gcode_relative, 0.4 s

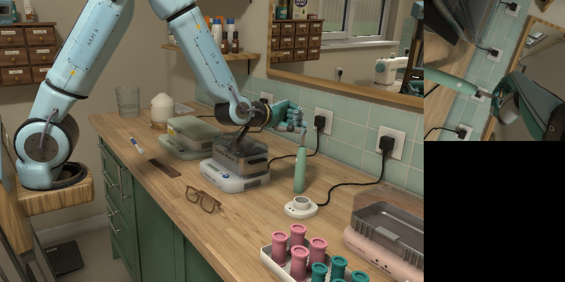R 840 -258 185, 72 -60 -33, 65 76 4, 0, tips 15 37 106, 19 54 108, 6 45 63, -10 43 56, -22 42 51. Camera 162 -920 483, 47 82 -34, 87 -50 0

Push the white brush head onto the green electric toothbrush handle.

G91 G1 X0.3 Y-0.3 Z3.9
M100 (thumb) -1.4 0.4 -0.1
